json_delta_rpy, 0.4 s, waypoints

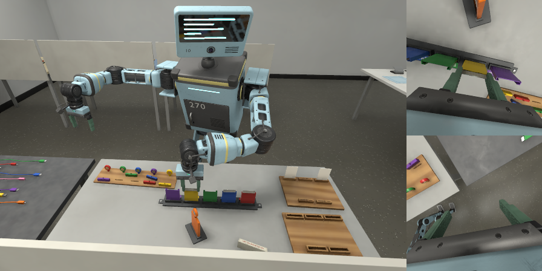R 407 -603 197, 0 0 -100, 1 -100 0, 110. L 535 81 99, -1 2 -100, 29 -96 -2, 53. Base. Camera 1147 351 816, -79 -28 -55, -34 94 1

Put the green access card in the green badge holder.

{"right": {"position": {"x": 0.0, "y": -0.1, "z": 0.1}}, "left": {"position": {"x": 0.0, "y": -0.1, "z": 6.8}, "grip": 0.62}, "base": {"forward": -0.1, "left": 0.0, "turn_left": 0.0}}
